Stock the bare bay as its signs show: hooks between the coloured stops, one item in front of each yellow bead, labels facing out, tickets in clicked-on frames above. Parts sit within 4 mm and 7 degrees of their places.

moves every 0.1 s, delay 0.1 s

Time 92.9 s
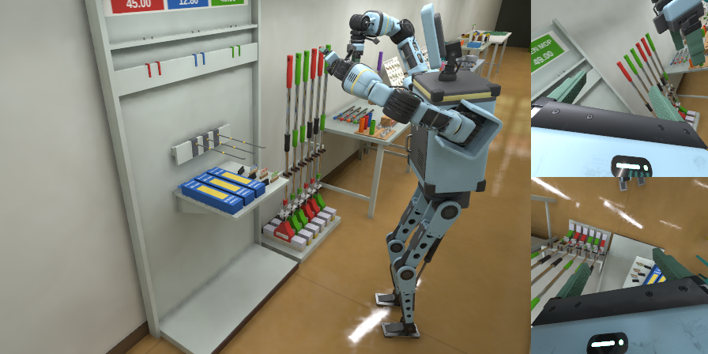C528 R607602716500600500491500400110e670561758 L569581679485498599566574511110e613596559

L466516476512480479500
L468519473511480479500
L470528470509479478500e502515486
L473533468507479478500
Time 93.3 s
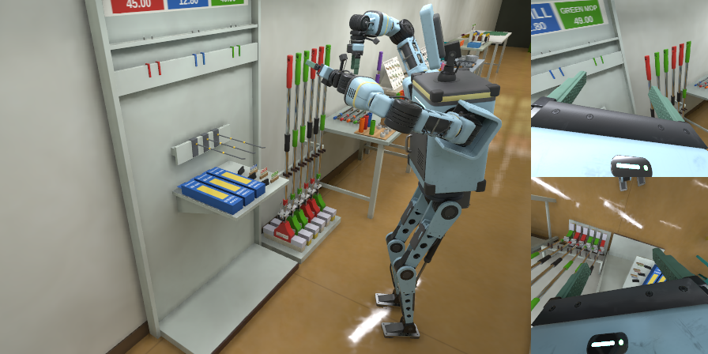C528 R606602716500600500491500400110e670561758 L553589667450489586577541549110e614602553

L476539466505479479500
L480542465504480479500e504514487
L485544464503480480500e503515488
L491546464501481481500e504512489
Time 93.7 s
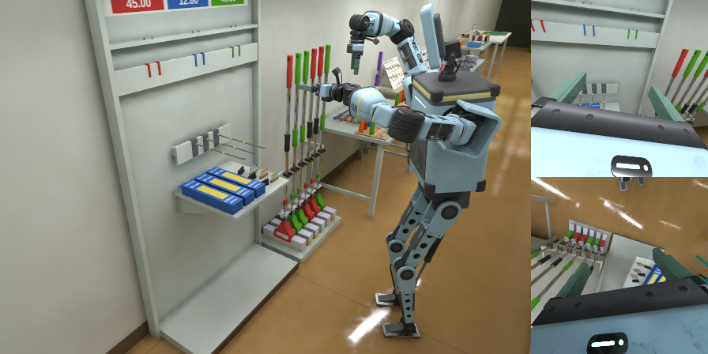C528 R606602716500600500491500400110e670561758 L543606652425503566566513574110e615608547

L496548465499482481500e504511489
L500544465498483482500e505509490
L504545466498484483500e504509491
L507541468497485484500e504508492
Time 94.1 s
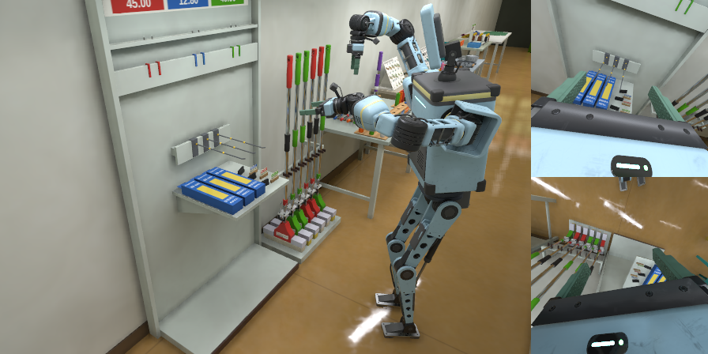C528 R606602716500600500491500400110e670561758 L542626637414526544545498589110e617614542

L510540469496486485500e504508493
L512534471496488487500e505506493
L514533474496489487500e504506494
L514529476496490488500e503505495
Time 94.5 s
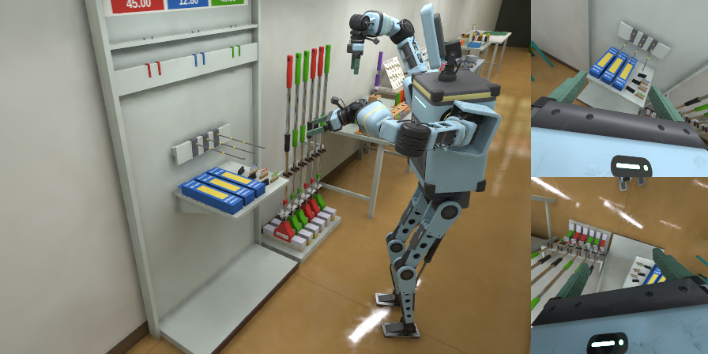C528 R607602716500600500491500400110e670561758 L547643624415547525526495596110e619617538

L514524478496491490500e503504495
L513521482496493492500e502504496
L511516484496494493500e502503497
L510513487497495494500e502503498
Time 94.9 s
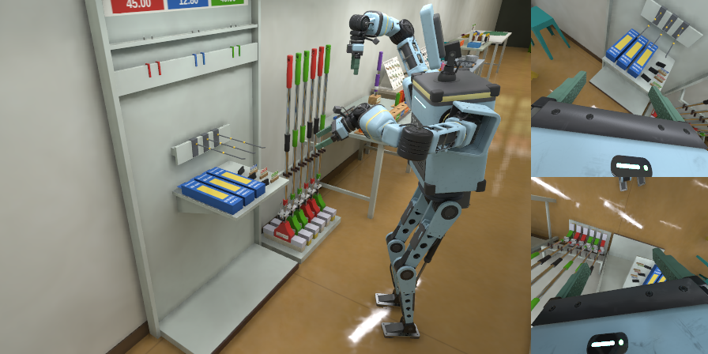C528 R606602716501600500491500400110e670561758 L553653615420559512513497599110e621619535

L508510491498496496500
L505507494498498497500
L502503497499499498500
hold
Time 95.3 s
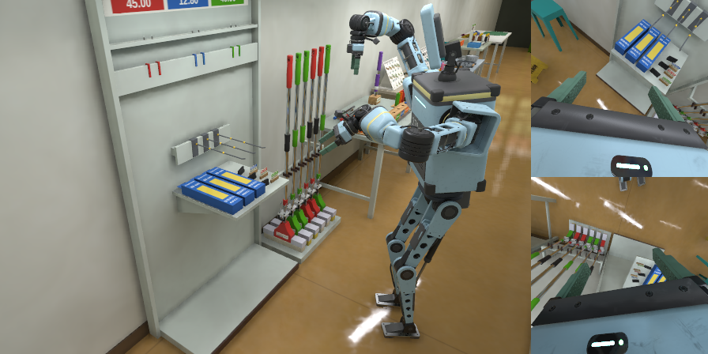C528 R606602716501600500491500400110e670561758 L556657611424564506508500600110e622620534

L500500500
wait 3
R500500500499500500500
R500500501498501501500
R499500503496503502500e507500504
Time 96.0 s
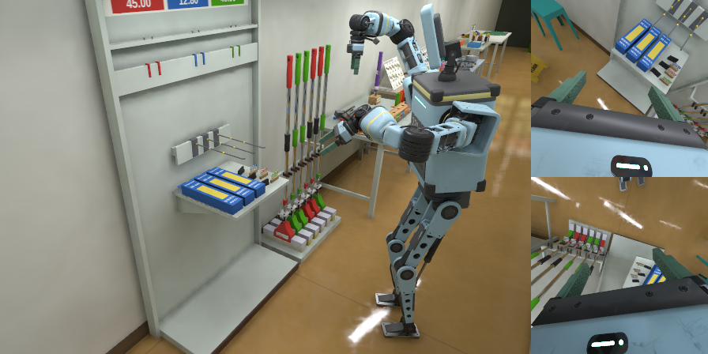C528 R606602716500600499491499400110e670561758 L556657611424564506508500600110e622620534

R499499504495505503500
R499498505493505504500e512501508
R498498506491506505500e515502510
R497497508489508505500e518503511
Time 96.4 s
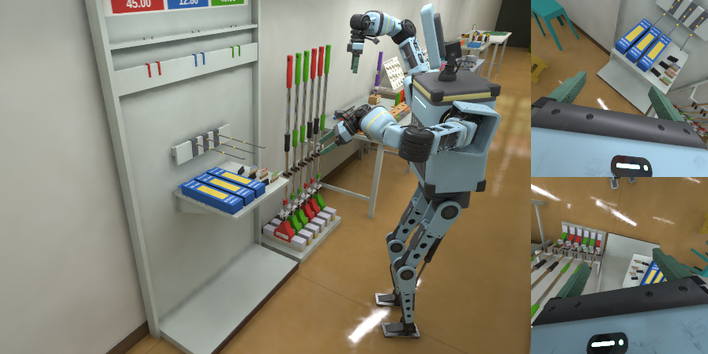C528 R606602718497600493486493401110e674562761 L556657611424564506508500600110e622620534

R497498509487510506500e519506514
R496496509485511507500e522508516
R496493510483511508500e524510517
R495493511481512509500e525512518
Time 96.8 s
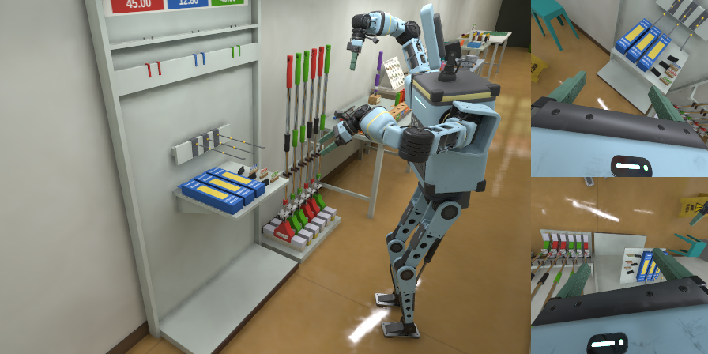C528 R605601721484595474474471408110e682564766 L556657611424564506508500600110e622620534

R493491512479513509500e526515520
R492489513477514509500e526518520
R491489515474515509500e526522521
R491489516472515509500e525526521
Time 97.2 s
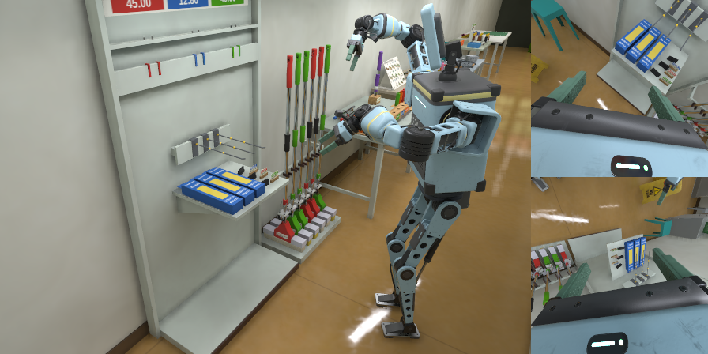C528 R602597726468583454464444425110e693570775 L556657611424564506508500600110e622620534

R490486518471516509500e524528520
R489487520470516508500e520532520
R488487521468516507500e517535519
R487489522467516506500e514537518
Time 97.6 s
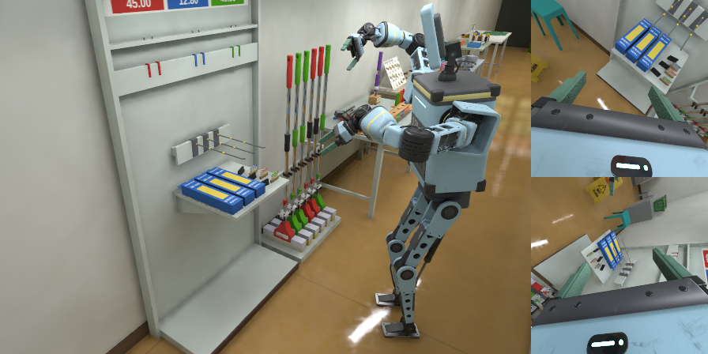C528 R597591734442548434461413472110e703583784 L556657611424564506508500600110e622620534

R485493523466516505500e509539517
R484495522465515503500e505541516
R482501521464513500500e498541514
R481507518465512498500
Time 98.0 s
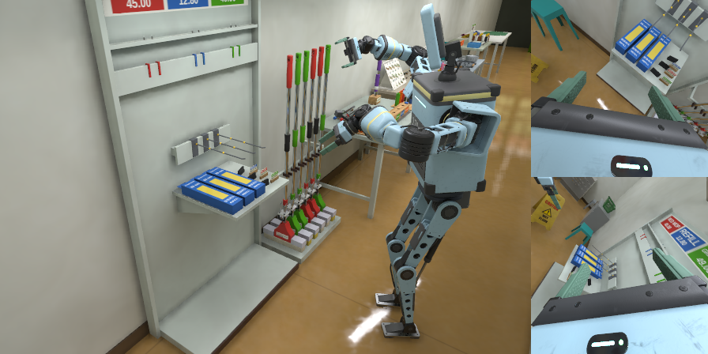C528 R591588744424508435466410528110e707600791 L556657611424564506508500600110e622620534

R479512513466511496500
R477517506467510493500
R476523498469508490500
R476528490471506488500
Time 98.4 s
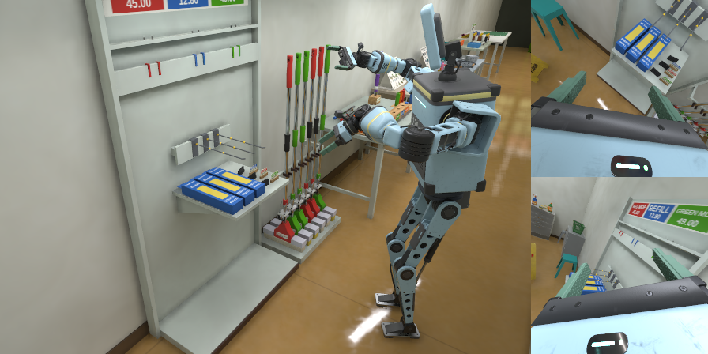C528 R582593749414484452470439574110e702617796 L556657611424564506508500600110e622620534

R476532482473505486500e470531500
R478534474477504484500e468524499
R481535464480502483500e466518497
R485539458484501481500e465514495
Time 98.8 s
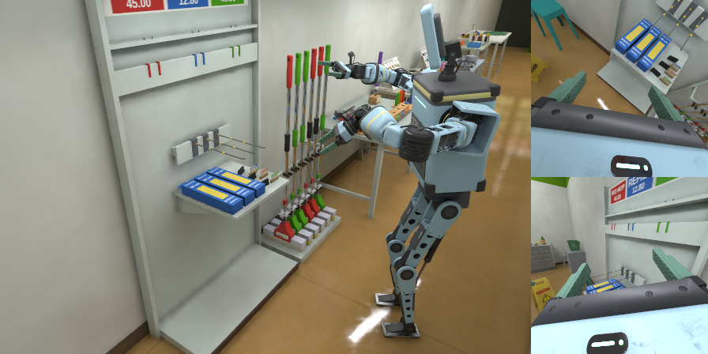C528 R572606742407486465468480593110e690629796 L556657611424564506508500600110e621620534

R491538455488500481500e465509493
R496541453491499480500e465505492
R501539454495499480500e466501491
R506536455498499481500e468497490
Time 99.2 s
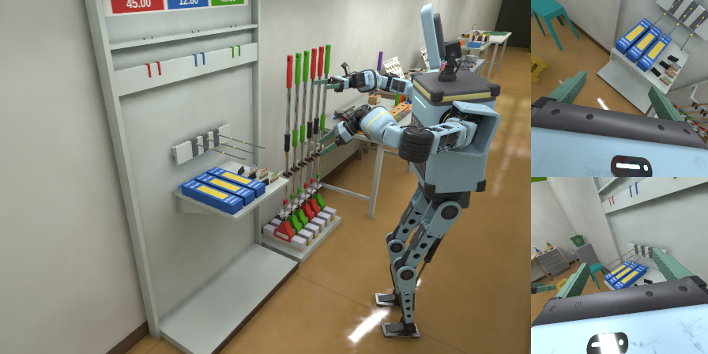C528 R568623722406506466467508594110e674634793 L556657611424565506508500600110e621621534

R511536457501499482500e469494488
R514534463504499483500e472492488
R516533468505499484500e474490488
R517530474507499486500e476489489
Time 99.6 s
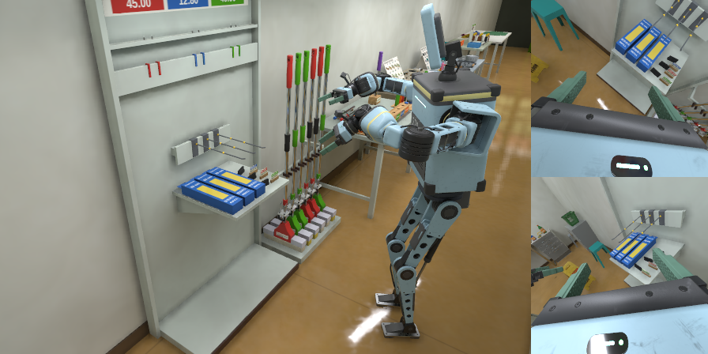C528 R572639704412531465469516594110e661632788 L556657611424564506508500600110e622620534

R518527480508500488500e479488489
R518523484508500489500e482488489
R516519489508500491500e485488490
R515518493508500492500e487490491
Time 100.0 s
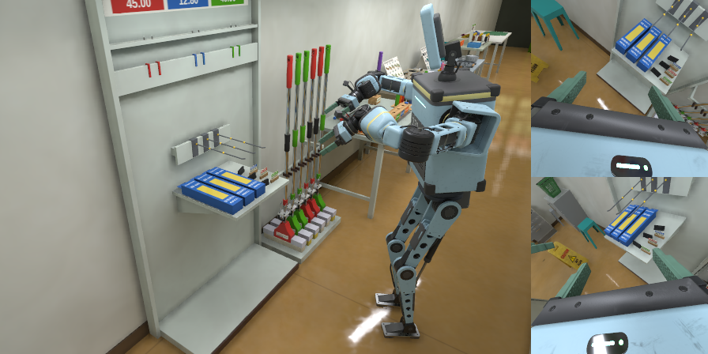C528 R580650694419551470471511595110e652627783 L556657611424564506508500600110e622620534

R513515495507501493500e488491492
R511511497506501495500e490491493
R508509499506500496500e493493495
R506507499504500497500e496496496
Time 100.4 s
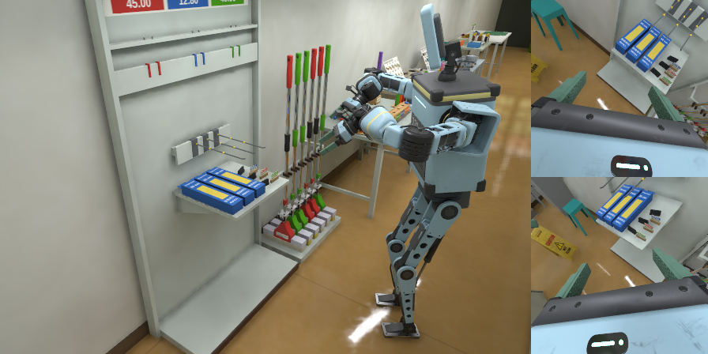C528 R586657692425561477473503596110e647623780 L556657611424564506508500600110e621620534

R503502500502500499500e498497498
Re499499499
R500502500
hold
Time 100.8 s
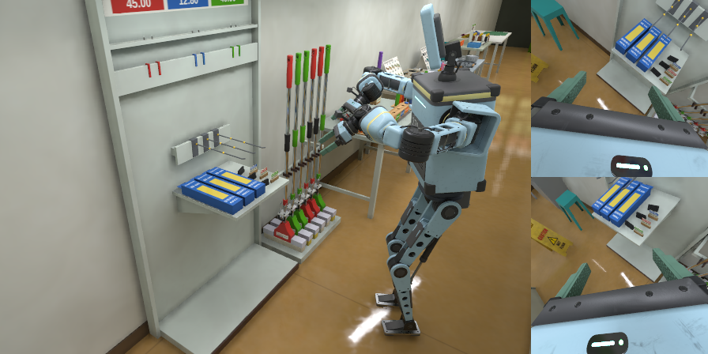C528 R588659692426565479473500596110e645622779 L556658611424565506508500600110e621621534

hold
hold
B502502498
B507505495
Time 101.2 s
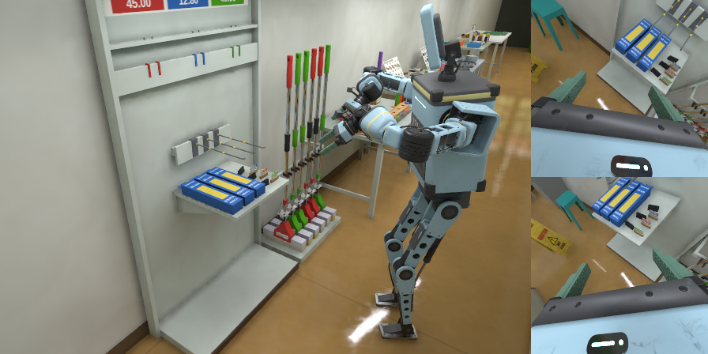C528 R588659692426564479473500596110e645622779 L556657611424564506508500600110e621620534

B513509492
B518513488
B523516484
B528519481
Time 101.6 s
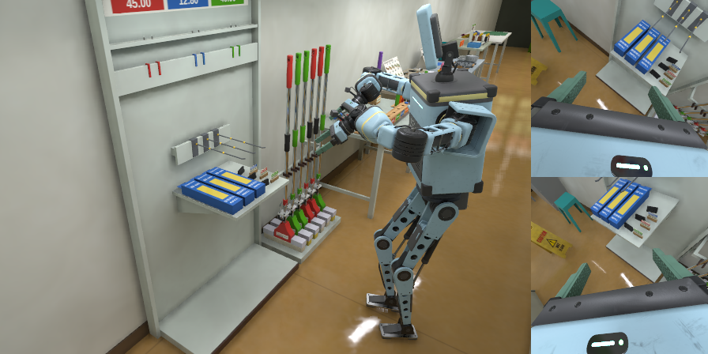C528 R584659691426564481475500597110e643622777 L551657611424564508510500599110e614620533

B533523479
B537526476
B541528473
B544530470
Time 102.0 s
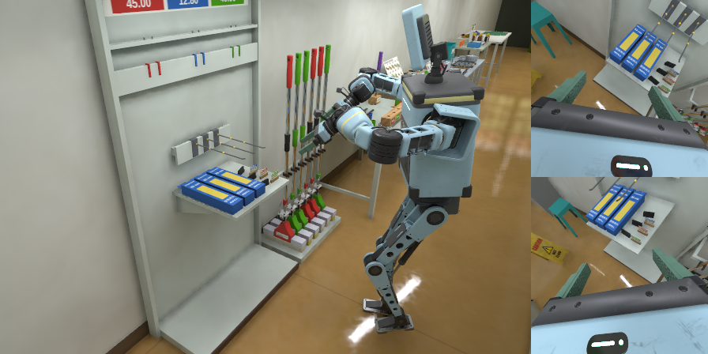C528 R572659690425564486481500598110e637622771 L534657612424564513516500599110e591620530

B547532468
B550533467
B552534466
B553536465
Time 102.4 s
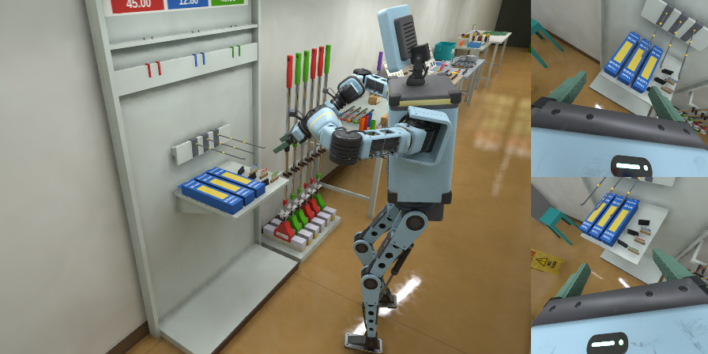C528 R557659689424564492490500599110e627622765 L512657615426564519525500597110e559620529

B554536464
B555536464
B554536464
B553536464
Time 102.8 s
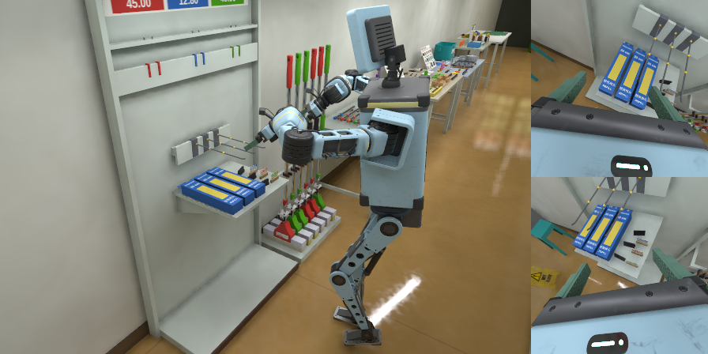C528 R534659691423564501502500600110e614622758 L481657622429564528536500593110e521620531

B551535466
B550534467
B547532469
B545530470
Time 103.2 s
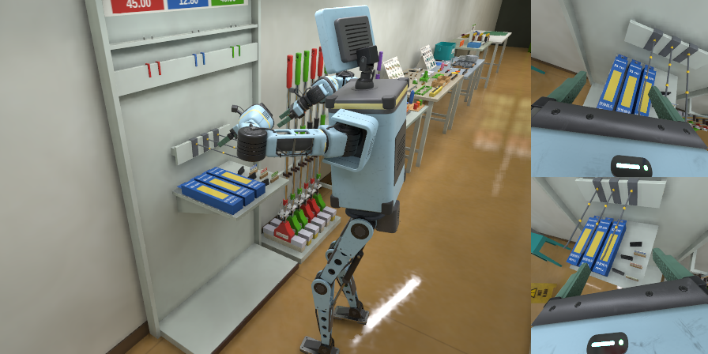C528 R515659694424564509512500599110e602622753 L455657632432564535546500589110e485620536

B541528473
B537525476
B533522478
B528519481
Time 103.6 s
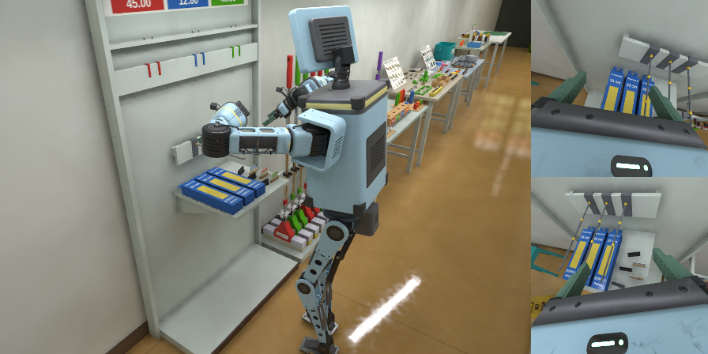C528 R499659699425564516521500598110e591622749 L434657642435565541553500585110e457620544

B522516484
B517513488
B512509492
B507505496
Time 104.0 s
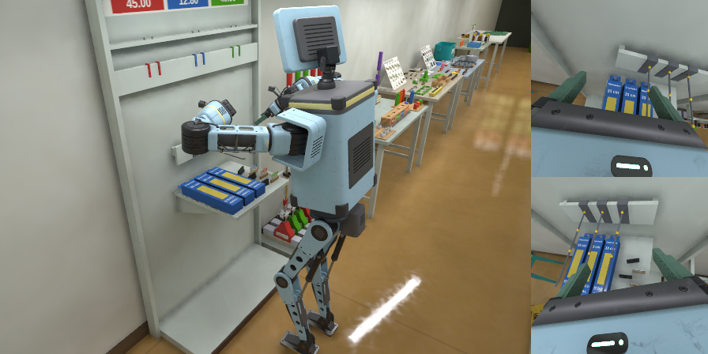C528 R491659702426564519525500597110e585622748 L423657648438565544557500582110e441620549

hold
hold
hold
hold
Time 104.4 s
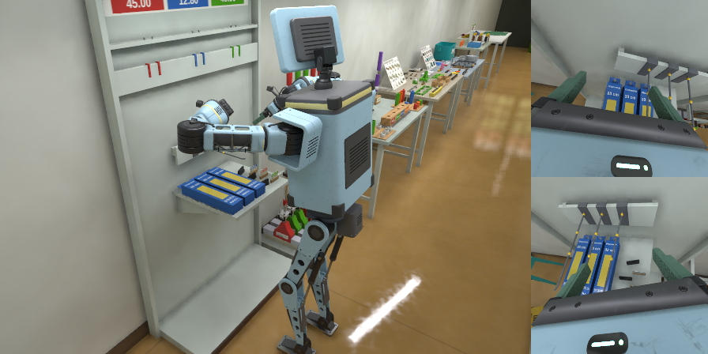C528 R490659703426564520526500597110e584622748 L421657649438564544558500582110e438620550

hold
hold
hold
hold
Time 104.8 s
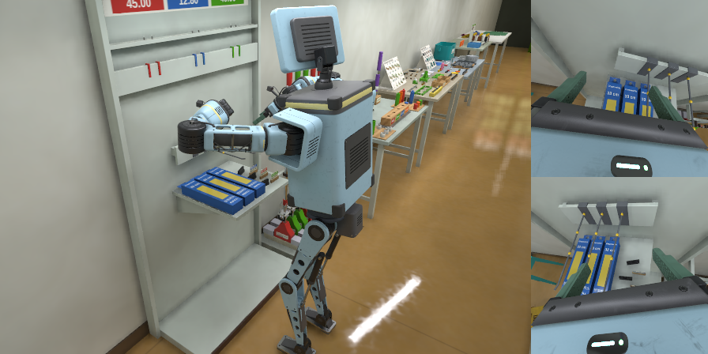C528 R490659703426564520526500597110e584622748 L422657649438564544558500582110e438620550

R492502499500502500460 L499503499
R482504498500503500460 L498507498
R468507496500506500460 L497508497
R456508496500508500460 L498506498500499500500
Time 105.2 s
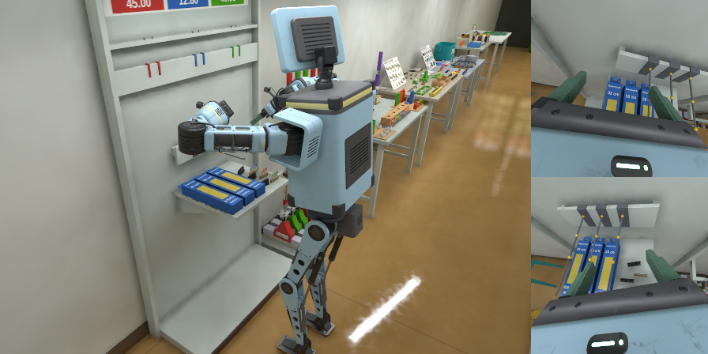C528 R485660702427564523529500596081e579622747 L421659648438564544558500582110e438621550

R450510495500509500460
R449510495500510500466
R449510494500510500500
R449510494500510501500 L500500499
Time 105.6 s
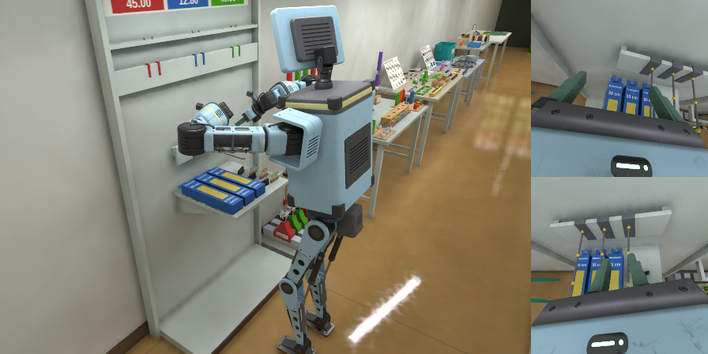C528 R463665700431565533543500590026e557624740 L421660648437564544557500582110e438622549

R450511495500510501500
R453510495500509500500
R465507496500507500500
R478504497500504500500
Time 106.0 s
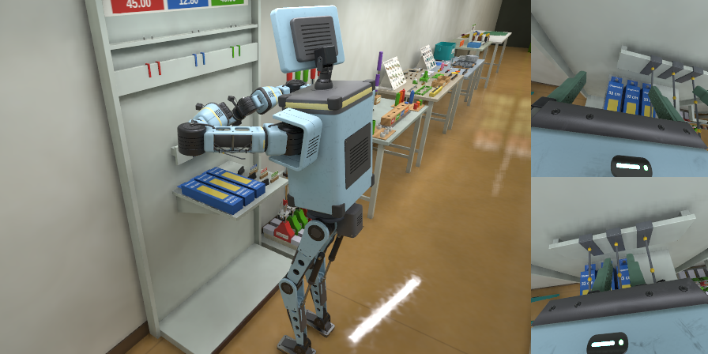C528 R442669697436565542555500584026e538627726 L421660648437564544557500582110e438622549

R490502499500502501500
R497500501
R499500501
hold
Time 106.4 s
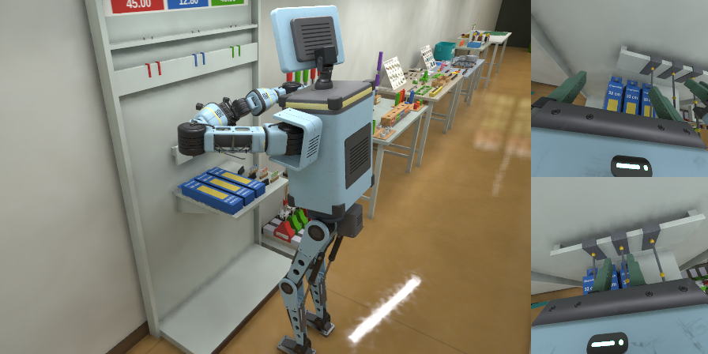C528 R438670697437564544558500582026e533629721 L421660648437564544557500582110e438622549

hold
hold
hold
R498506502
R496513504
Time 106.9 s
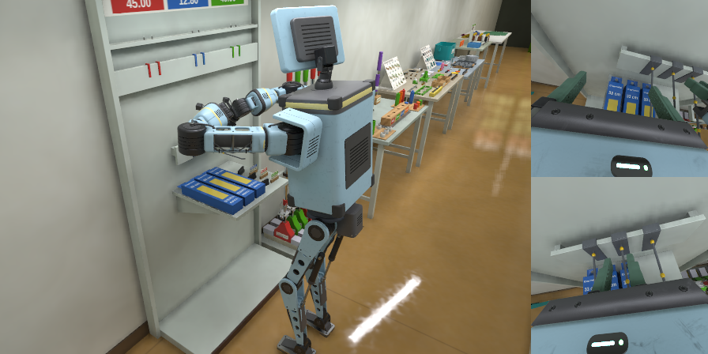C528 R438670697437564544557500582026e533629721 L421660648437564544557500582110e438622549

R493521506
R491526507500500499500
R491527508
R491525507
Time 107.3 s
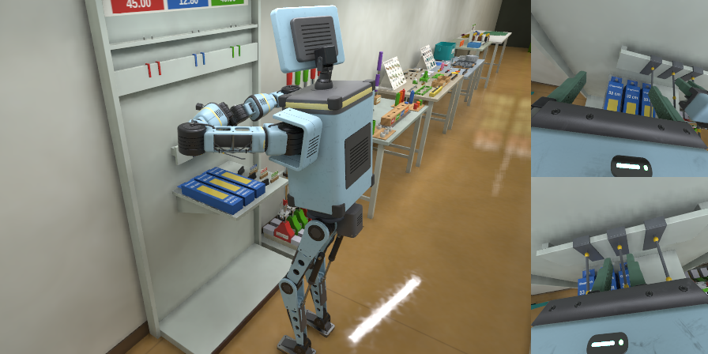C528 R435680700438565544557500582026e532633720 L421660648437564544557500582110e438622549

R492522505
R494518504
R496513504
R497509502500500500474
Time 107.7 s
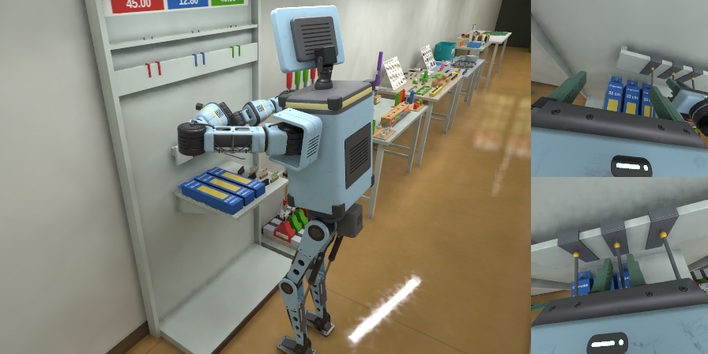C528 R432688702438565544557500582026e531638718 L421660648437564544557500582110e438622549

R498505501
R499502500
R500501500
hold
